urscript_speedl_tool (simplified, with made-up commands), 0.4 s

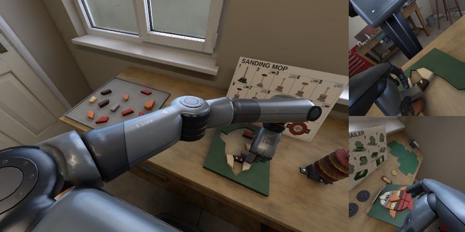R 707 162 108, -24 97 -4, 85 19 -49, 96, tips 17 -13 122, 29 106 123, 6 107 125, -18 107 121. L 301 512 244, 0 100 0, 44 0 90, 8, tips 17 -28 108, 25 -61 110, 6 -45 63, -14 -43 56. Base. Head 22 48. Camera 1342, 0 74 67, 100 0 0

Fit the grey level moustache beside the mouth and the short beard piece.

right: speedl(in_tool([0.000, 0.000, 0.000, 0.00, 0.00, 0.00]), a=5)
right: rq_move(0)
right: set_thumb([0.000, 0.000, 0.000])
right: set_index([0.000, 0.000, 0.000])
right: set_middle([0.000, 0.000, 0.000])
right: set_ring([0.000, 0.000, 0.000])
left: speedl(in_tool([0.002, 0.000, 0.023, 0.00, 0.00, -0.02]), a=5)
left: rq_move(255)
left: set_thumb([0.000, 0.000, 0.000])
left: set_index([0.000, 0.000, 0.000])
left: set_middle([0.000, 0.000, 0.000])
left: set_ring([0.000, 0.000, 0.000])
set_base([0.000, 0.000, 0.000])
set_head([0.00, 0.00])
